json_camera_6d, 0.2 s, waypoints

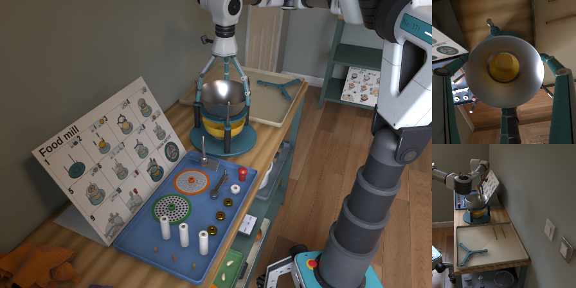R 26 -171 1101, -1 79 61, 92 -23 31, 175, tips 0 -93 199, 81 48 199, -84 49 199. Base. Camera 717, 1 -79 -61
{"arm": {"position": [0.026, -0.171, 1.101], "rotation": [-0.386, -0.567, 0.728, 0.923, -0.231, 0.309], "gripper": 0.175, "thumb": [0.000, -0.093, 0.199], "index": [0.081, 0.048, 0.199], "middle": [-0.084, 0.049, 0.199]}, "base": [0.000, 0.000, 0.000]}

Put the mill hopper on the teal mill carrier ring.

{"arm": {"position": [0.025, -0.168, 1.103], "rotation": [-0.385, -0.567, 0.728, 0.923, -0.229, 0.310], "gripper": 0.162, "thumb": [-0.002, -0.084, 0.202], "index": [0.070, 0.040, 0.203], "middle": [-0.074, 0.042, 0.202]}, "base": [0.000, 0.000, 0.000]}
